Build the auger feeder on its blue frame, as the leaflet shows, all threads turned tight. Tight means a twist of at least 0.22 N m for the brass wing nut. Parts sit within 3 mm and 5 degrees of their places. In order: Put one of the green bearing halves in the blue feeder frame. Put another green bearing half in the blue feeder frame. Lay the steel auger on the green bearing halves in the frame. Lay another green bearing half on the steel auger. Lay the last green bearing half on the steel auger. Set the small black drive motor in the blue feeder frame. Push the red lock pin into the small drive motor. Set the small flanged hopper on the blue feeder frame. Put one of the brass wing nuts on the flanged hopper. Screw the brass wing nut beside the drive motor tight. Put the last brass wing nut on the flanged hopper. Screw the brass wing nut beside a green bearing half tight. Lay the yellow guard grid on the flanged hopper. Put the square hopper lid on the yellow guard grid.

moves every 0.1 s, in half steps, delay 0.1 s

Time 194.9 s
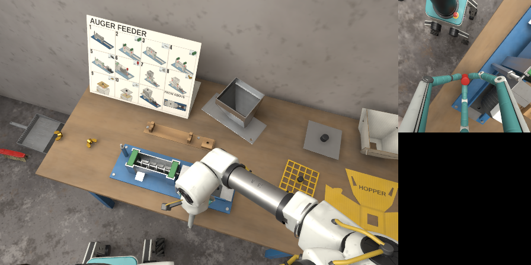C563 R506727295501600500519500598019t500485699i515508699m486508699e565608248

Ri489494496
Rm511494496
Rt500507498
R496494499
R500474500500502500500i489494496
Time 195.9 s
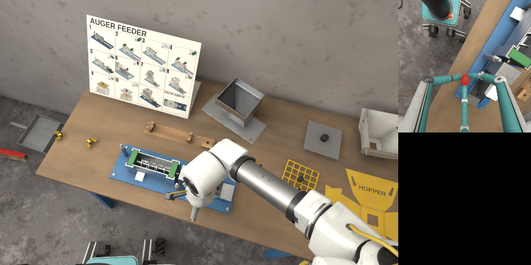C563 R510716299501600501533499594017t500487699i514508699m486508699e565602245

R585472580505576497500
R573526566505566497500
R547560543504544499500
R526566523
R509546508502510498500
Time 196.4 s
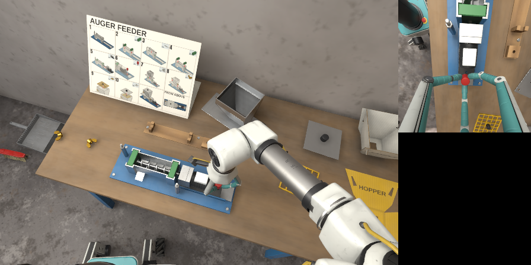C563 R525715313503600502570496571017t500487699i514508699m486508699e565601244

hold
hold
hold
hold
hold
R496506497
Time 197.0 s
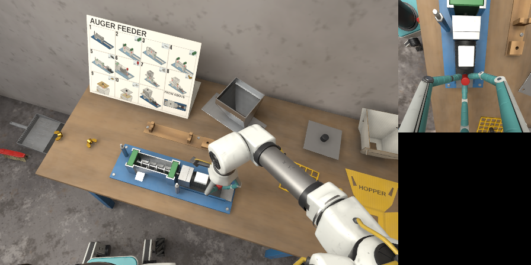C563 R526720314504600503572495569017t500487699i514508699m486508699e565604246

R496512499
R498518500
R498518500
R498512498
hold
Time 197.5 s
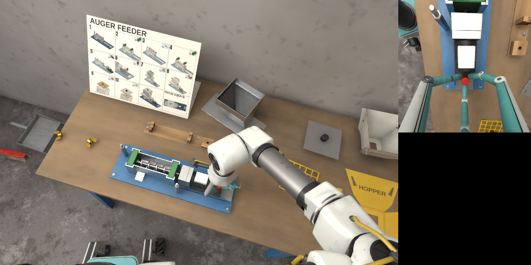C563 R526723314504600503572495569017t500487699i514508699m486508699e565605247

hold
hold
R498504500
R498510500
R498516498
R496516497
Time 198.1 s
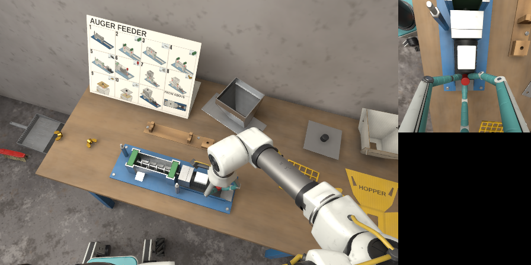C563 R526725314504600503572495569017t500487699i514508699m486508699e565606248

R496512497
hold
Ri488495496m511493496
hold
hold
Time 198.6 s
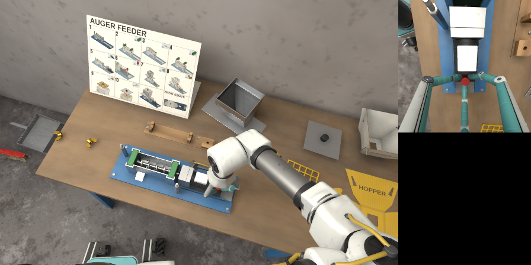C563 R526727314504600503572495569017t500487699i513508699m486508699e565607249

Rt500504499i495497498m506496498
R498498498t500501500i500499500m501500500
Rt500499500i501500500m499501500
Rt500498500i501501500m499501500
Rt500498500i502501500m498501500
Rt500497500i502501500m498501500
Rt500493500i505503500m496502500
Ri504502500m497502500
hold
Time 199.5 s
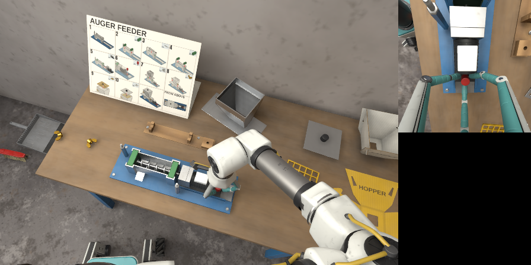C563 R526727314504600503572495569027t500481699i517511699m482510699e565607249

Rm499501500
Rt500499500
hold
R498490498
R498478498
R498464500
R496450499
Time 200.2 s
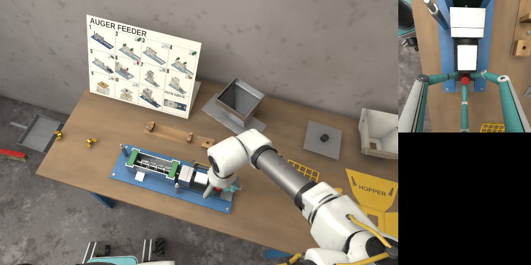C563 R526725314504600503572495569034t500477699i520512699m480512700e565607248

R496446497
R496448497
R498460498
R496474497
hold
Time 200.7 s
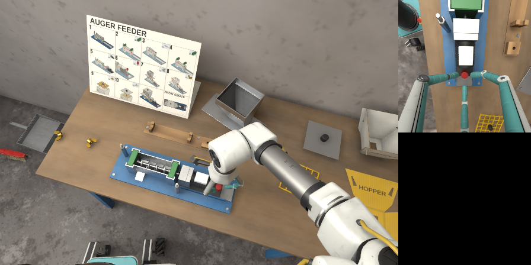C563 R526717314504600503572495569034t500477699i520512699m480512700e565603245

R498494498
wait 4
R498498500
hold
hold
R501478508502506500500t500494500i506503500m494503500
R504458521502514500500t500488500i511506500m490506500
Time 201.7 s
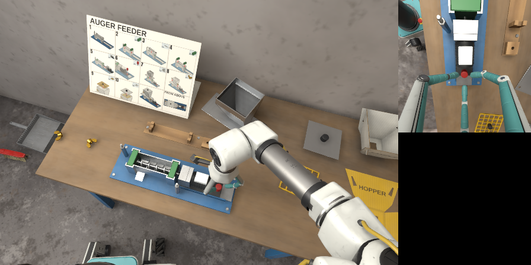C563 R526716314504600503572495569034t500477699i520512699m480512700e565602245

R513440553504530501500t500484500i514508500m486508500
R521432585506546501500t500484500i515508500m485509500
R528432615508562501500t500484500i515508500m485509500
R533434634510572502500t500483500i515509500m485509500
R533438642509578504500t500483500i515509500m485508500
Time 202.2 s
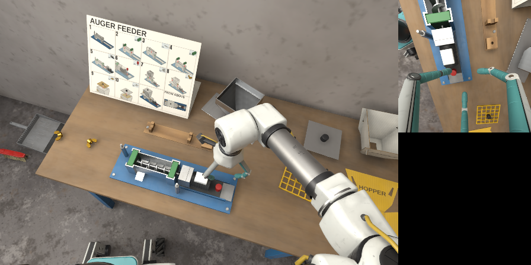C563 R529706325504600505585494552080t500454699i540523699m460523700e565604248

R535444646511580504500t500483500i515509500m485508500e479544586
R536454651511582504500t500484500i515509500m485508499
R538464653511584504500t500484500i515508500m485509499
R539474655511584504500t500484500i515508500m485509500
R538478653513584506500t500484500i514508500m485509500
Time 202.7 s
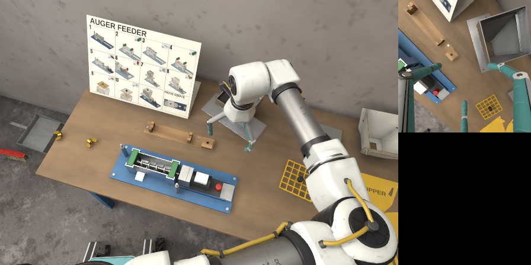C563 R537696355505600508600495500137t500425699i565537699m436537699e561613264

R537484647513580506500t500484500i514508500m486508500
R533486636513574506500
R527494610509562504500
R520498583508546503500
R512500549506528501500
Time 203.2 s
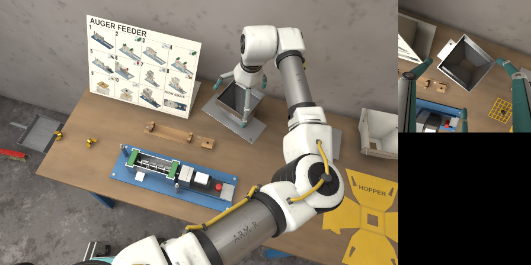C563 R544694384505599512586502450175t500404699i584548699m416548699e550620285

hold
hold
R500496500502502498500
R498496498
hold
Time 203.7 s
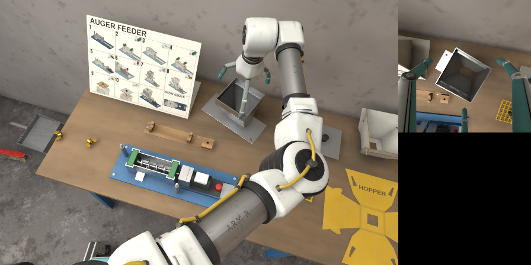C563 R546694390506599514579504439175t500403699i584548699m416548699e547620290

hold
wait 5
Rt500505500i495498500m505497500
hold
Rt500505500i496498500m504498500
Rt500504501i495497502m505497502
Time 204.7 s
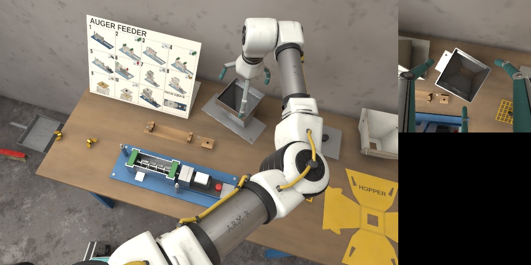C563 R546694390506599514579504439170t500408700i579546700m421545699e547620290

R498504498t500501500i500499500m501500500
R499522496m499500500
R499540496500500502500i502501499m498501499
R497554495
R496554497
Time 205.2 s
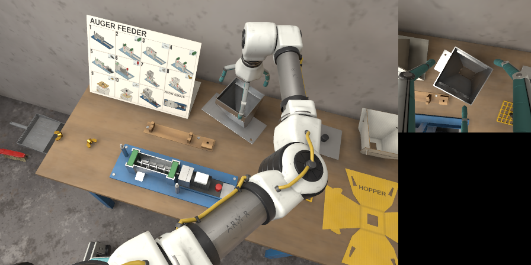C563 R546698390506599514579504439168t500410700i578545700m422545700e547621290

R496546497
R496532497
hold
R498506498
hold
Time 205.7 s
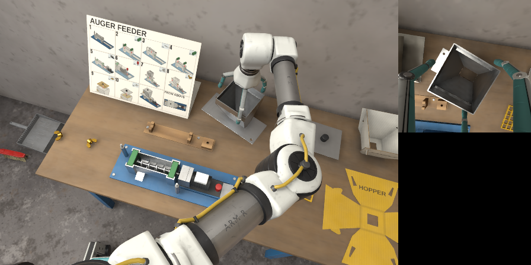C563 R546706390505599514579504439168t500410700i578545700m422545700e545625290

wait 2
Rt500502500i498499500m502499500
Rt500505500i496498500m504498500
Rm504498500
Rt500504500i497498500m504498500
Rt500504500i497498500m504498500
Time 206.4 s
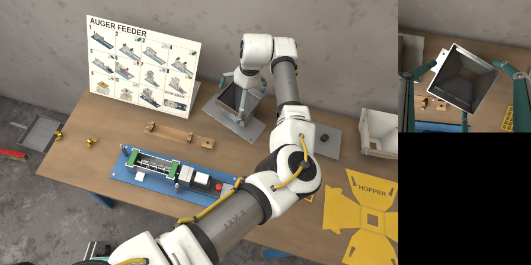C563 R546706390505599514579504439157t500416700i574542700m427542700e545625290

Rt500504500i497498500m504498500
Rt500504500i497498500m504498500
Rt500504500i497498500m499500500
Rt500504500i497499500
Rt500504500i501501500
R496496497t500504500
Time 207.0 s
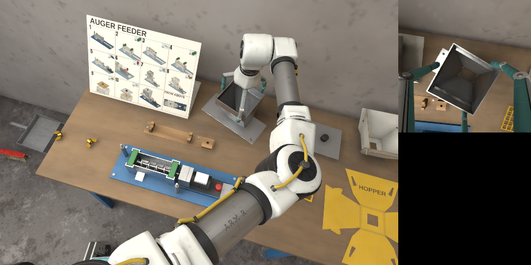C563 R546706390505599514579504439147t500424700i570540700m428541700e545625290

Rt500504500
Rt500504500
Rt500504500
Rt500504500i501501500
Ri495498501m505497501
Rt500518501i476486503m525486503
Rt500535499i454473501m546474501
Rt500550494i437465494m563465494
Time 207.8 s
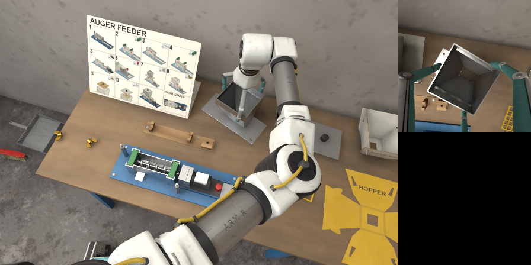C563 R546706390505599514579504439137t500432700i568538701m431538700e545625290

Rt500546495i438469494m563468494
Rt500537496i436472493m566471493
Rt500527497i433472491m569475491
Ri432473491m569476491
Ri431474491m570477491
